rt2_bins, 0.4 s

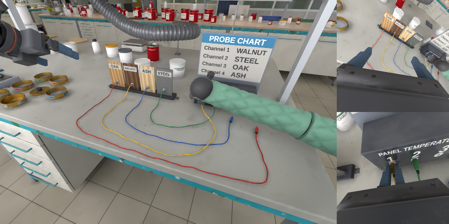R 851 78 953, 76 -1 -65, -2 -100 0, 11. L 511 508 1213, 81 2 -59, 18 -96 22, 110. Camera 144 32 1377, 76 25 -59, 31 -95 0

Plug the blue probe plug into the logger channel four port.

0 125 127 131 129 128 128 194 127 128 128 128 128 128 0
